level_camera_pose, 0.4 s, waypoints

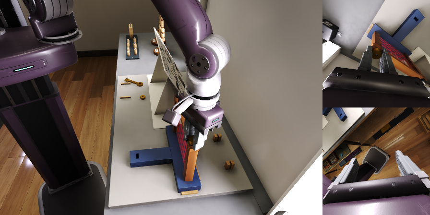R -467 283 222, 43 90 7, -27 21 -94, 94. L 83 381 329, 0 100 0, -54 0 84, 24. Base. Camera 602, 0 64 77, 100 -1 0
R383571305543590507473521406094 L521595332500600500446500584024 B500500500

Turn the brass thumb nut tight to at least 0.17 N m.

L521595332500600500535500594016
